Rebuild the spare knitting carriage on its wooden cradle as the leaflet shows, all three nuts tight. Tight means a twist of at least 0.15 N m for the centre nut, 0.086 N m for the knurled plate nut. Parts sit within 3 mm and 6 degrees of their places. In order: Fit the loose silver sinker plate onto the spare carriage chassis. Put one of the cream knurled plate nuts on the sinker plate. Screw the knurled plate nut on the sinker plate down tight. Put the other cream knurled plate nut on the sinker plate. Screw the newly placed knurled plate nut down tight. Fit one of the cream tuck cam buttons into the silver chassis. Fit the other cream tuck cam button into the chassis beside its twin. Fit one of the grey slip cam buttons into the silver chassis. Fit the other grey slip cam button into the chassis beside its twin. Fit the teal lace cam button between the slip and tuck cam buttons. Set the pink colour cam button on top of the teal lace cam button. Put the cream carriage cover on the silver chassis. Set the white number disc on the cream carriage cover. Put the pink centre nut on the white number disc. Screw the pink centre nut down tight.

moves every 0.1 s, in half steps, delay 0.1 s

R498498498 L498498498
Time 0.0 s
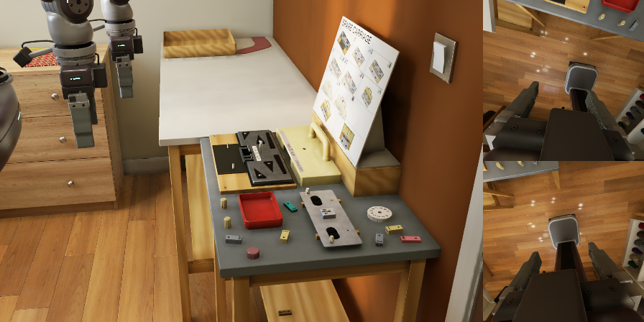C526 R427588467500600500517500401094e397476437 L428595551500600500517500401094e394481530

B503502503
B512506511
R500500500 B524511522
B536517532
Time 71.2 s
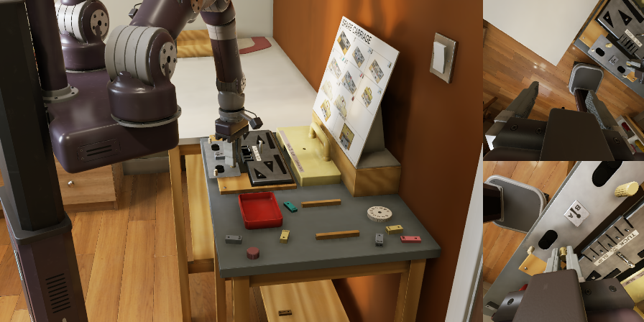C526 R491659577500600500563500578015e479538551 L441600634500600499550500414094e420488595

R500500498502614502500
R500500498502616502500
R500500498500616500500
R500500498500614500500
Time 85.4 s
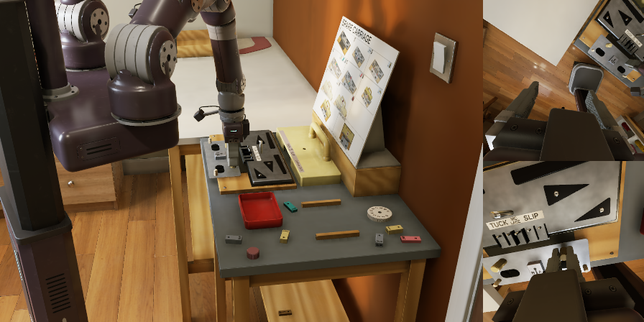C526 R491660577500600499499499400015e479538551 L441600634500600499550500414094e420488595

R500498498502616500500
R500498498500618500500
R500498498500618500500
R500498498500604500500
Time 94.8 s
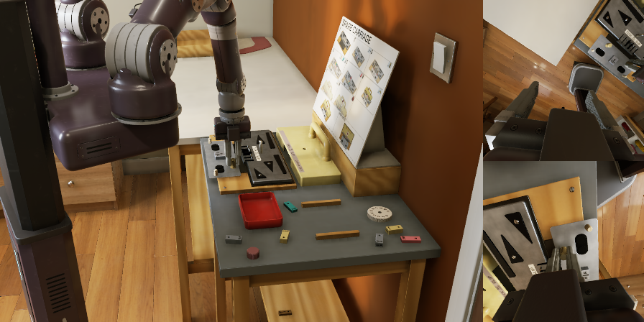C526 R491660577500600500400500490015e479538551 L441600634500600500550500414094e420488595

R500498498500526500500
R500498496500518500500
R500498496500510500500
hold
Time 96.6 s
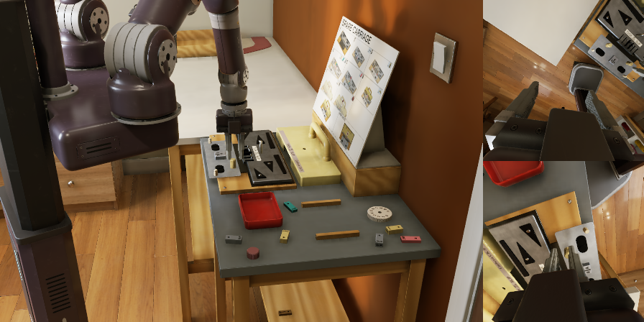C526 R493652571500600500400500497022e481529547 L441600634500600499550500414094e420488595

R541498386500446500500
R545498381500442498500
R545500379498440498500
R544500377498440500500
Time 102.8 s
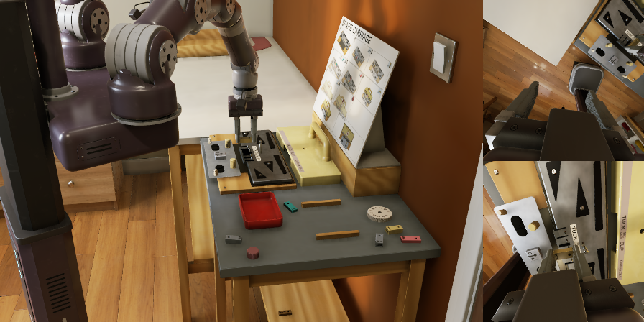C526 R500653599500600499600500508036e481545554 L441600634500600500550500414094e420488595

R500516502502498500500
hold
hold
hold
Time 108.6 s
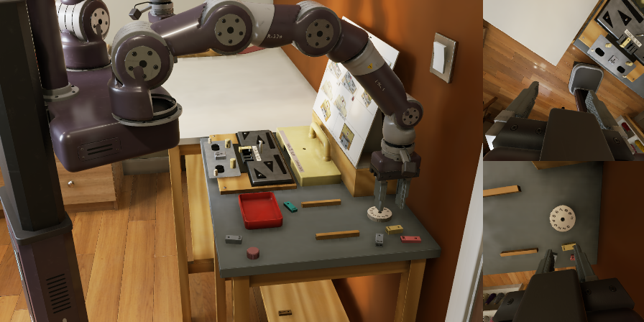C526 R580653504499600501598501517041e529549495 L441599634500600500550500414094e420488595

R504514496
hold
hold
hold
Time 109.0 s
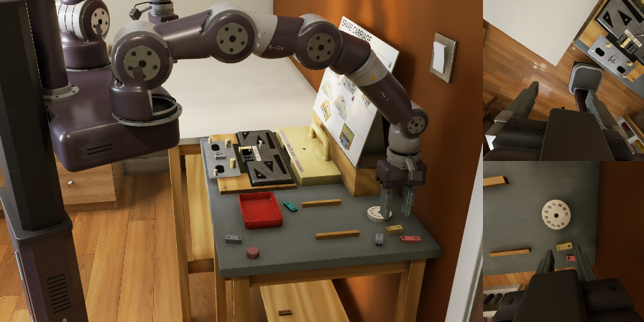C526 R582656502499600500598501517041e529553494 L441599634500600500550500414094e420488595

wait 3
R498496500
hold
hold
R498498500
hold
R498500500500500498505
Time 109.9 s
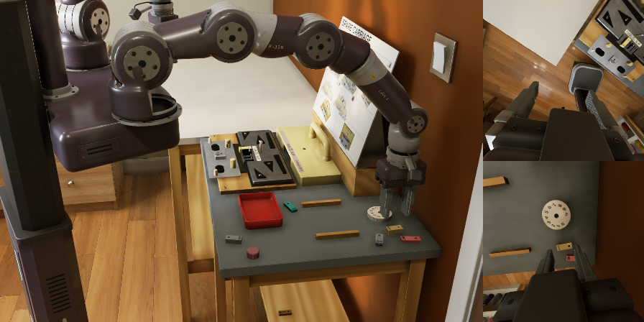C526 R582656502499600500598500517041e529553495 L441599634500600500550500414094e420488595

R498512500
R498526500
R498536500
R500538500500498500500
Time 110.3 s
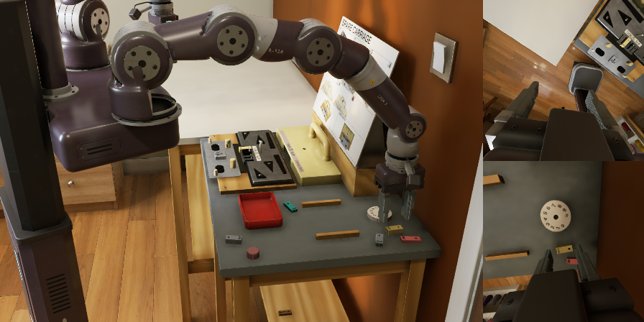C526 R582660503500600500598500517046e529555495 L441599634500600500550500414094e420488595

R498530500
R498520500500500500500
R500508500
hold
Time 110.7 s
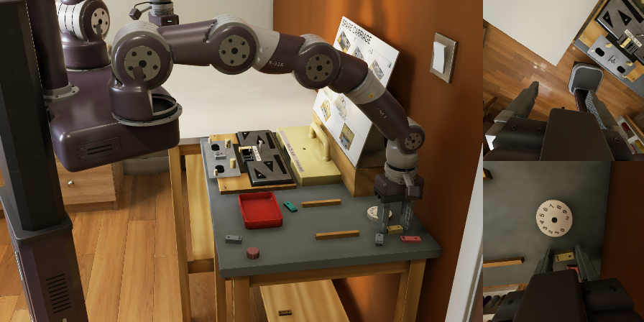C526 R582666503500600500598500518046e529563495 L441599634500600500550500414094e420488595

hold
hold
R498498498500500500481
hold
hold
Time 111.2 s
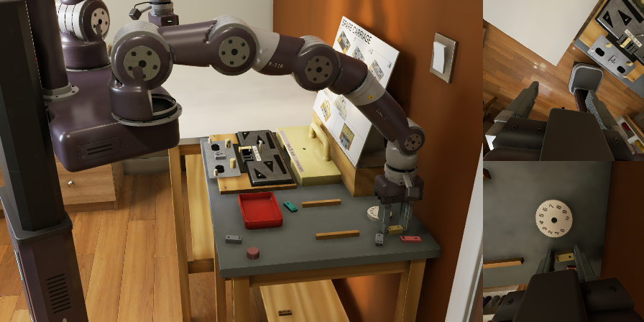C526 R582666503500600500598500518035e529564495 L441599634500600500550500414094e420488595

R498498500
R498488500
R496468500
R490450505
R479442514
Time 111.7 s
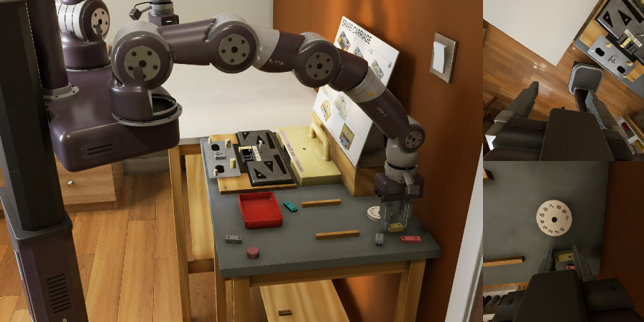C526 R582664503500600500598500518036e529560495 L441599634500600500550500414094e420488595

R464450526
R447466539
R427482557500502500500
R410492571
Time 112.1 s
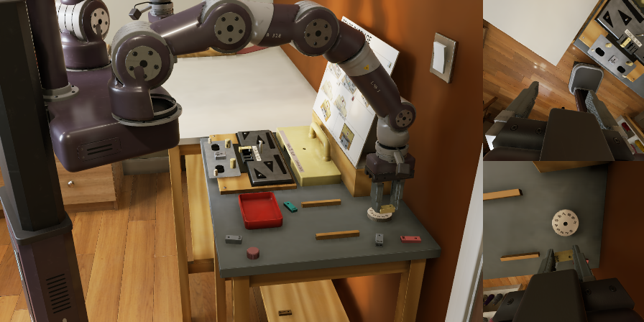C526 R575654508500600500598500518036e527546498 L441599634500600500550500414094e420488595

R399496578500502502500e472456561 Le500502502
R395498582
R395500582
R395500582502502502500
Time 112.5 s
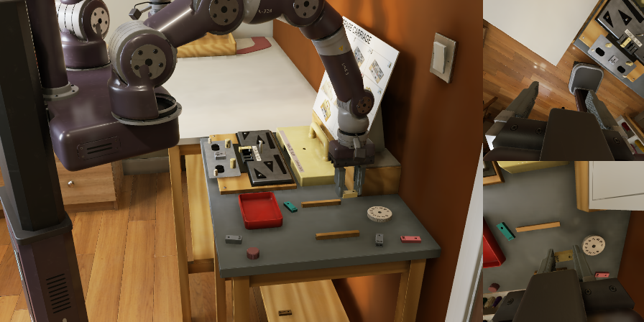C526 R556653524501600499599500516036e521536511 L441599634500600500550500414094e420488595

R393500583
R393500583
R393500583500502502500
R393500583
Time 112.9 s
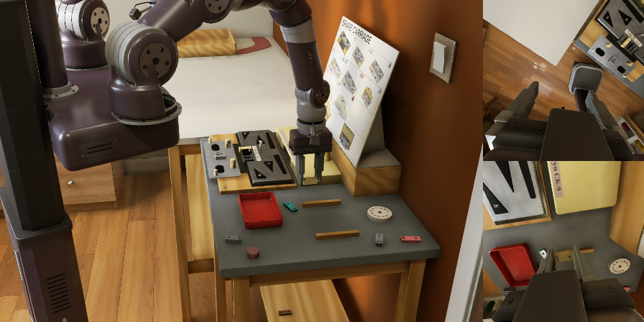C526 R535653541501600500599499515036e510532525 L441600634500600500550500414094e420488595

R398500584
R400500588502502502500
R409498595
R424496606502502502500
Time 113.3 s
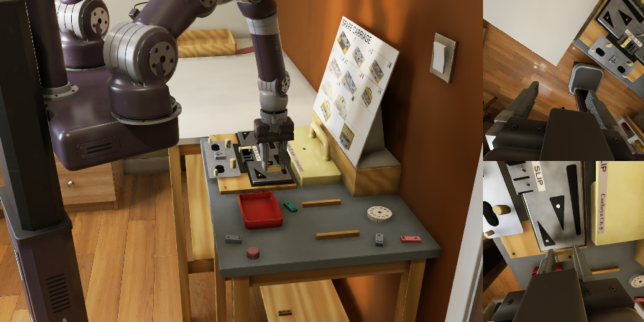C526 R515653559500600499599500514036e496531539 L441600634500600500550500414094e420488595

R441496614
R457496623502502502500
R469494619
R480494610502502500500
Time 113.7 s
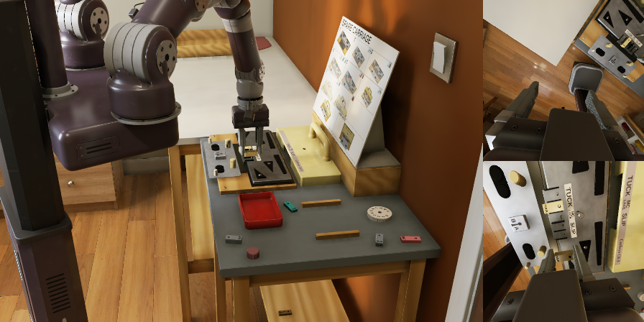C526 R502653583500600499599500512036e485536549 L441600634500600500550500414094e420488595

R487500594502502500500
R491506575
R493514549
R497518526
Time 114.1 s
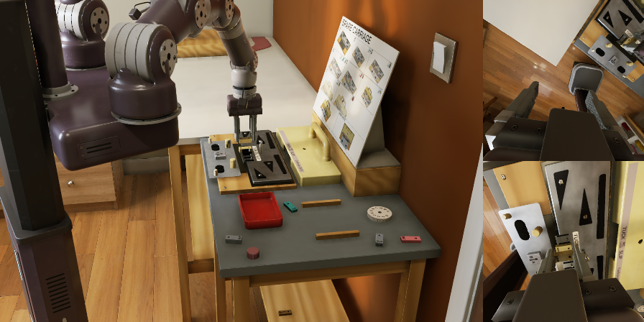C526 R500653603500600499599500511036e480549555 L441600634500600500550500414094e420488595

R499516510
R498508500
hold
hold
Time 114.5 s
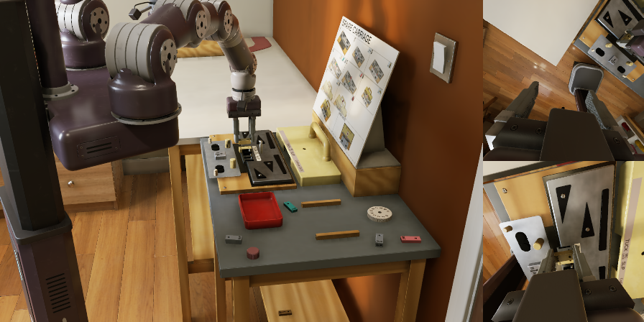C526 R499656607500600500599500511036e479555556 L441600634500600500550500414094e420488595

R500498498
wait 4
R500498496
hold
hold
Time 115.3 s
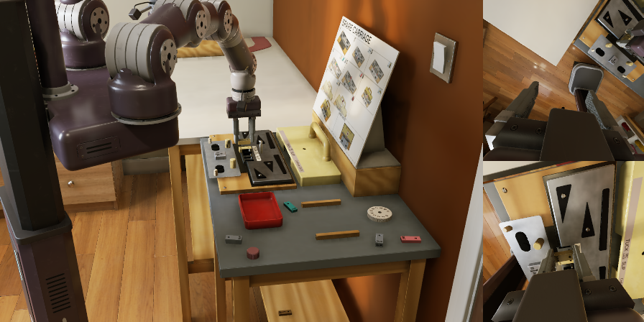C526 R499656607500600500599500511036e479555556 L441600634500600499550500414094e420488595

hold
R500502496
R500506496
R500508496
R500508496
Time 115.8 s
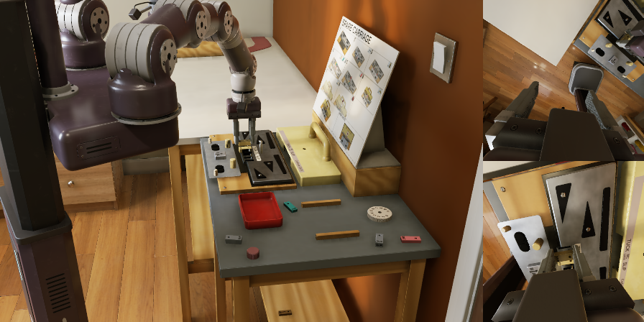C526 R499657607500600500599500511036e479556556 L441600634500600499550500414094e420488595

R498506498
R496500502
R496498498
R497498492
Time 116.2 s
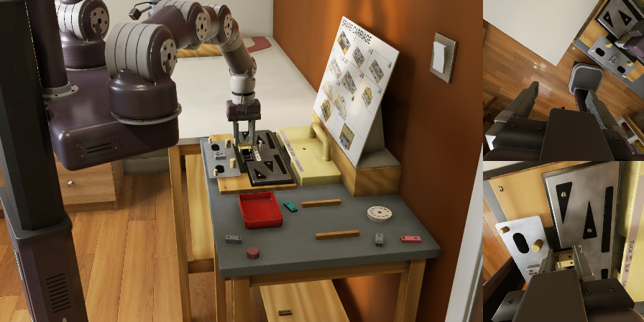C526 R499659607500600500599500511036e479557556 L441600634500600500550500414094e420488595

R501498492
R505498493
R506498497
R502498502
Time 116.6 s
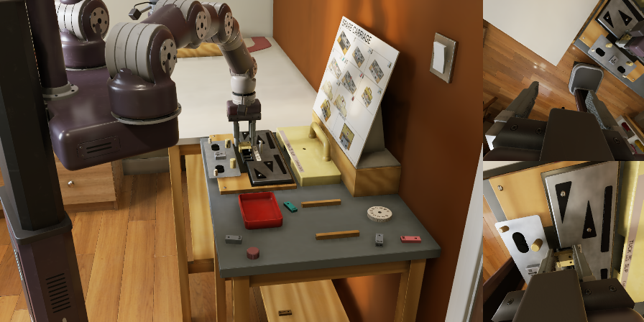C526 R499659606500600500599500511036e479557556 L441600635500600499550500414094e420488595

R500502504
R498504502
R500504498
R499500494
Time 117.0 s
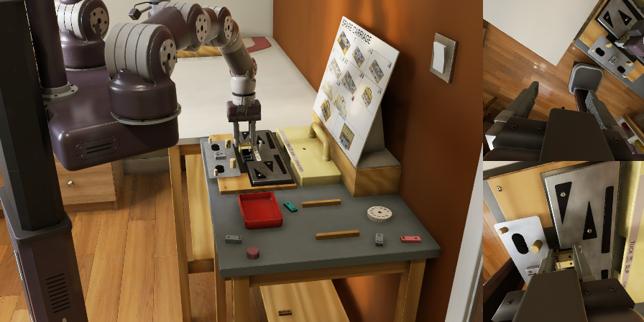C526 R499659607500600500599500511036e479558556 L441600634500600500550500414094e420488595

R499500490
R501500490
hold
R499500492
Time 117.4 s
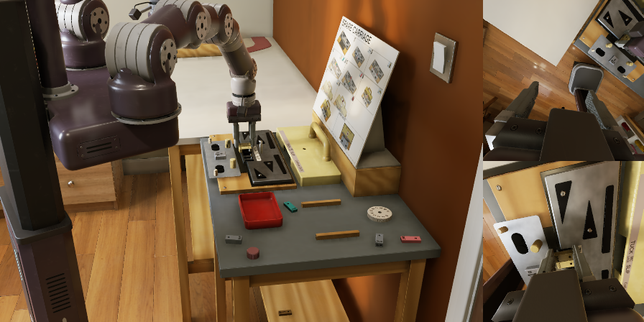C526 R499660606500600501599500511036e479557556 L441600635500600499550500414094e420488595

R499502494
R500504498
hold
hold
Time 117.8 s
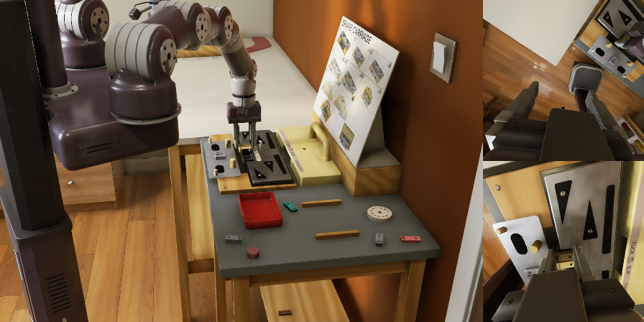C526 R499660606500600500599500511036e479558556 L441600634500600500550500414094e420488595

hold
R500500498500502500510
R500500498500502500505
hold
R500496498
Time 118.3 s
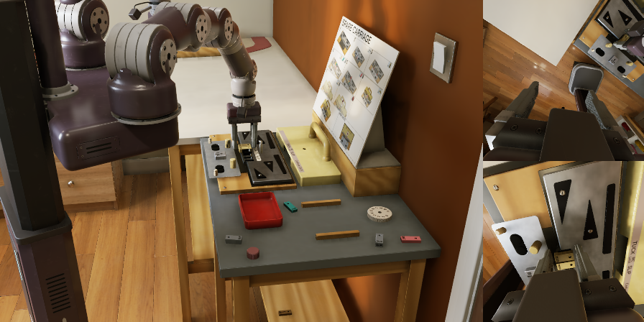C526 R499661606500600499599500510041e479559556 L441600634500600499550500414094e420488595

R498484496
R499466494
R501452486500496500500
R501448472500492500500
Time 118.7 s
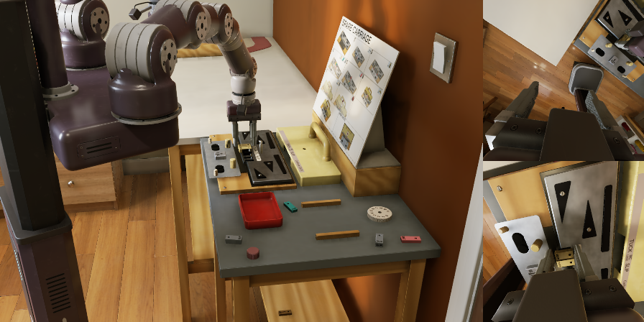C526 R499658606500600500599500510041e479556556 L441600634500600499550500414094e420488595

R505456449500488500500
R509472425500484500500
R513486400498478500500
R517494380498472500500
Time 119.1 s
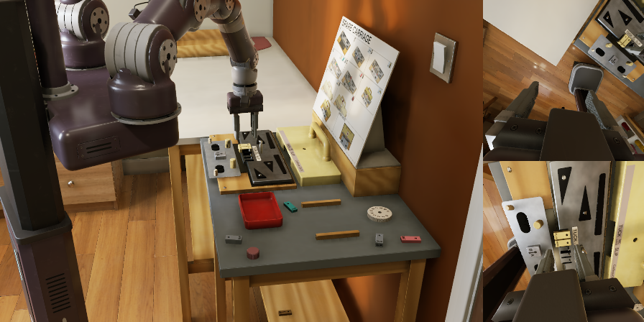C526 R500649597500600501598500519041e481540553 L441600634500600499550500414094e420488595

R528498371498468500500
R540498370498468500500
R552500374498466500500
R565500381498466500500
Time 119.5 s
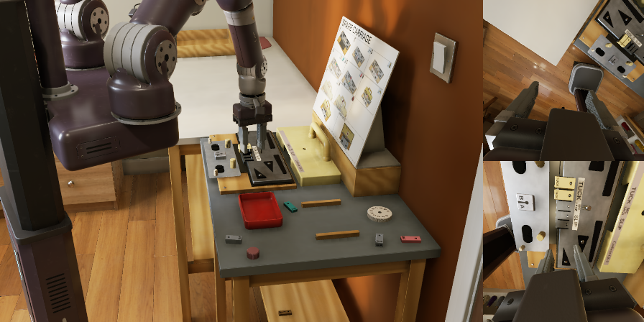C526 R505648572500600500592500539041e488529543 L441600634500600499550500414094e420488595

R578500388498468498500
R586500395498468498500
R589500397498468500500
R593498399500468498500
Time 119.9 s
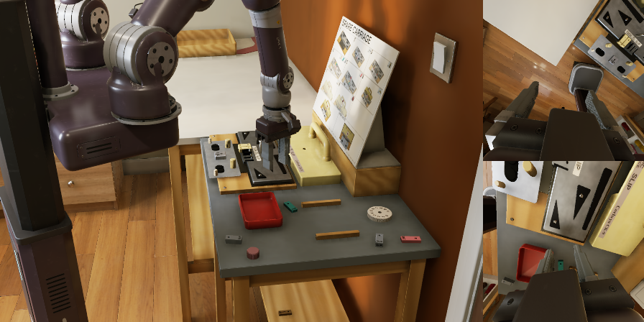C526 R520648549500600500580500560041e501526530 L441600634500600499550500414094e420488595

R593498397500468498500
R593500397498468498500
R593500397498468498500
R593500397498468498500
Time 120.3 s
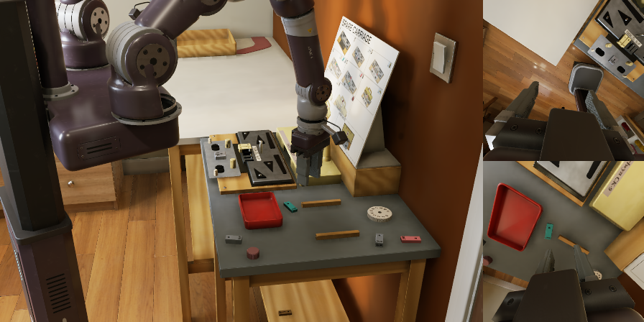C526 R541648525499600501562500578041e516527511 L441600634500600499550500414094e420488595

R593498399498468498500
R589498399498468498500
R583500406498470498500
R574504415498474498500
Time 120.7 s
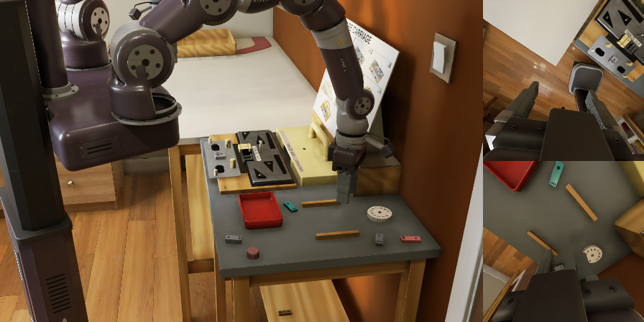C526 R557648507499600501545500589041e522530499 L441599634500600500550500414094e420488595

R560512430498480498500
R543524450500486498500
R527530469500490498500
R513532485
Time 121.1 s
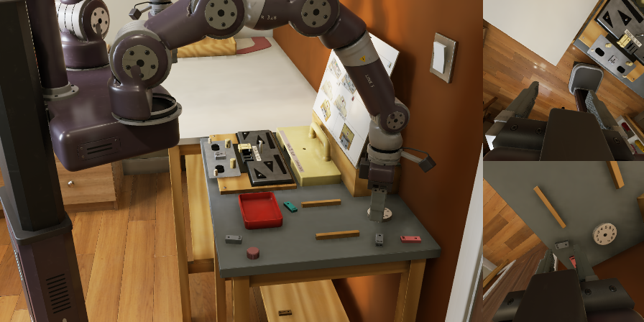C526 R569651493499600500531500595041e527538489 L441599634500600500550500414094e420488595

R504522496
R500510500
hold
hold
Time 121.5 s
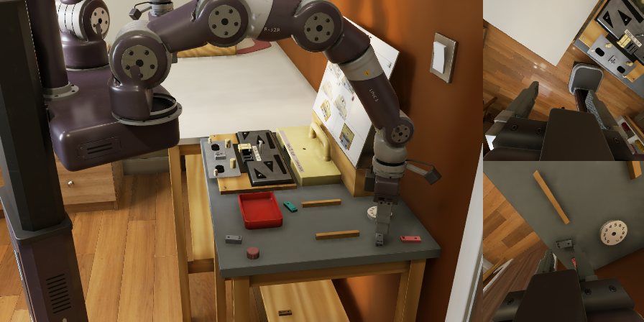C526 R571656491500600500529500596041e528543488 L441599634500600500550500414094e420488595

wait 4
R498498500
hold
hold
R496514500500498500505
R496528502
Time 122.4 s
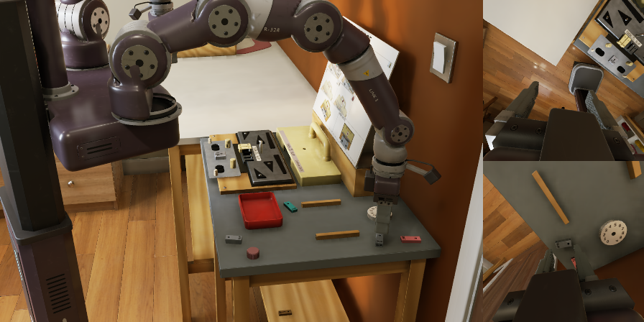C526 R571656491500600500529500596042e528543488 L441599634500600500550500414094e420488595

R496538502
R498536500
R496532500500498500500
R498520500
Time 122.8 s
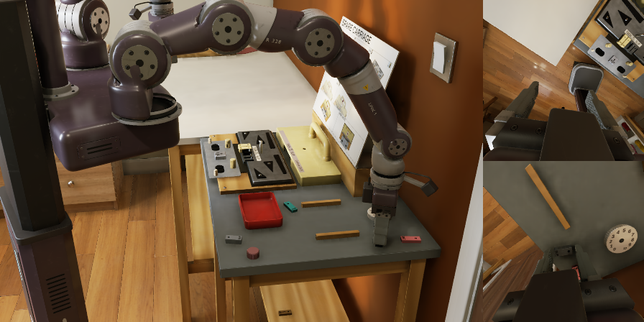C526 R571664492500600500528500596046e529550489 L441599634500600500550500414094e420488595

R498510500
hold
R498498498
hold
hold
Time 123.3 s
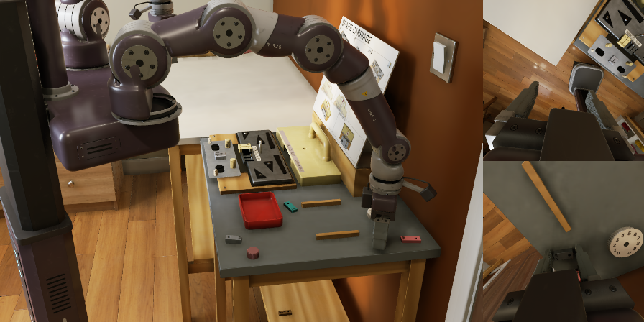C526 R571666492500600500528500596046e529553489 L441599634500600500550500414094e420488595

hold
R498498500500500500481
hold
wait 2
R498488500
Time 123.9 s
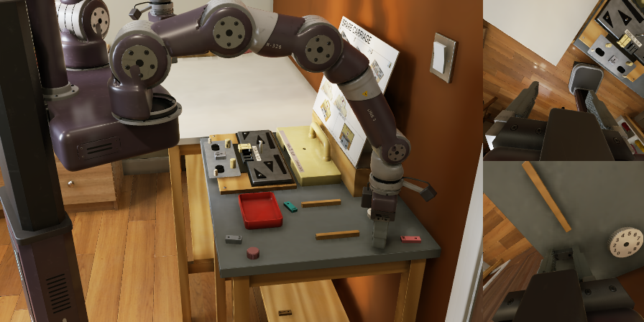C526 R571666492500600500528500596035e529553489 L441599634500600500550500414094e420488595

R496470500
R491458509500504500500
R482456522500508500500
R470462539500514500500
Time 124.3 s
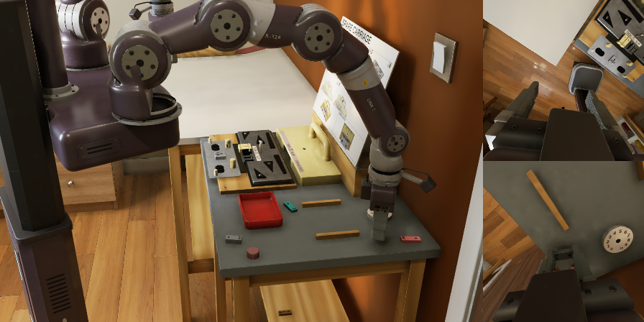C526 R570661493500600500529500596036e528548489 L441599634500600500550500414094e420488595

R455474559500520500500
R441484578500526502500
R430490591500532502500
R427494597502534500500e477474573 Le500502502
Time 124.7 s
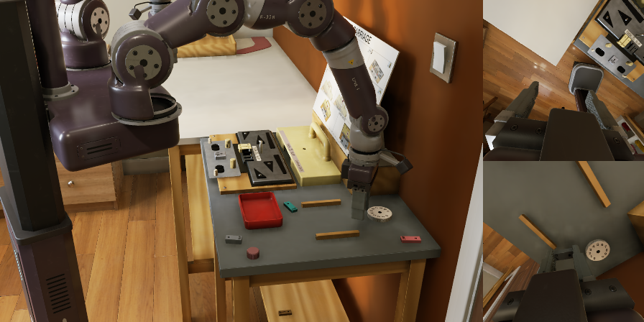C526 R560656506500600499544500590036e525539497 L441599634500600500550500414094e420488595

R425496602502534500500
R423494602502534502500
R423494600502536502500
R423494600502536502500
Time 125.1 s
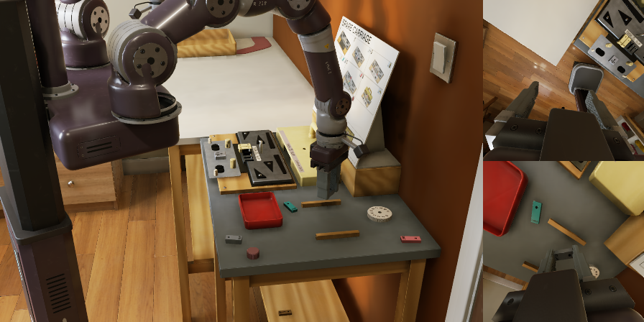C526 R545655528500600499565500576036e519534513 L441600634500600500550500414094e420488595

R425496600502534502500
R425496602502534502500
R425494602502536502500
R423494602502536502500
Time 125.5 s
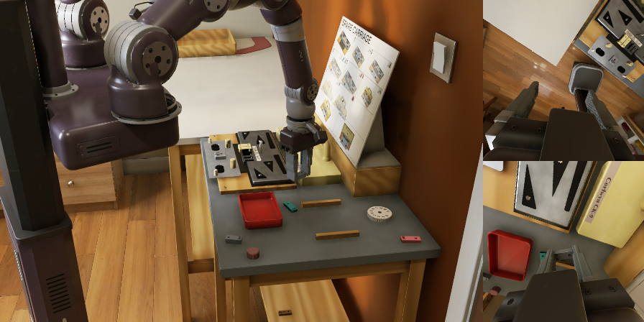C526 R530654549500600500582500557036e508533528 L441600634500600500550500414094e420488595

R423494600502534502500
R425494600500534502500
R427494599500534500500
R431496593502532500500
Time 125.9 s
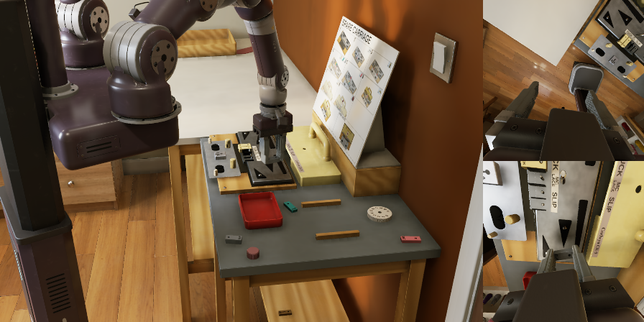C526 R515653570500600499594500534036e496534541 L441600634500600500550500414094e420488595

R438496582502528502500
R448500567502524502500
R461508554502520502500
R473516535502514500500
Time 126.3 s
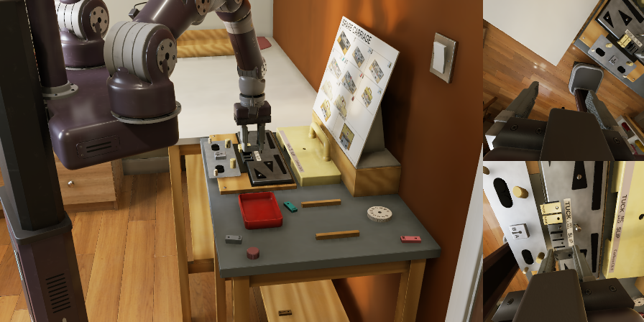C526 R504653586500600499599500516036e486538550 L441600634500600500550500414094e420488595

R486518517502506500500
R495514507
R498506500
hold
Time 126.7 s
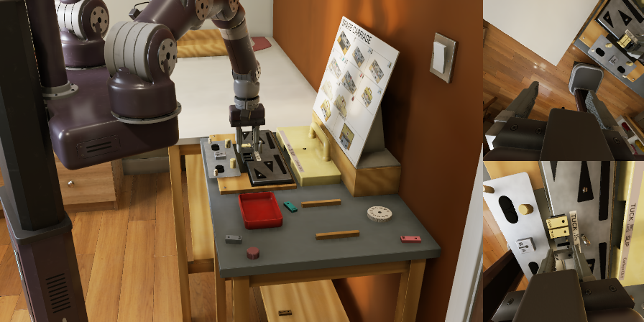C526 R501656590500600500599500511036e483543552 L441600634500600500550500414094e420488595

hold
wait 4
R500500496
hold
R500498496
